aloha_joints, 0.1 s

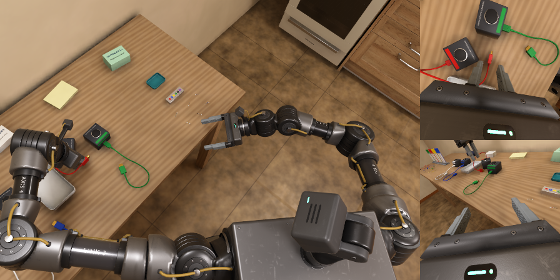R joints 68 17 -84 93 -24 6 -115, 513 143 98, 0 94 -34, 100 0 0, 92. L joints 120 83 -122 95 -69 12 -115, 456 579 89, 28 -21 -94, -61 -79 -1, 32. Torso joints 658. Camera -19 357 1172, 42 -19 -89, -12 -98 15
[2.093, 1.457, -2.121, 1.652, -1.206, 0.204, -2.007, 0.29, 1.193, 0.293, -1.474, 1.618, -0.420, 0.105, -2.004, 0.83, 0.658]

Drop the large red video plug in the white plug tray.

[2.062, 1.440, -2.134, 1.612, -1.199, 0.258, -2.146, 0.20, 1.193, 0.293, -1.474, 1.619, -0.420, 0.104, -2.003, 0.83, 0.658]
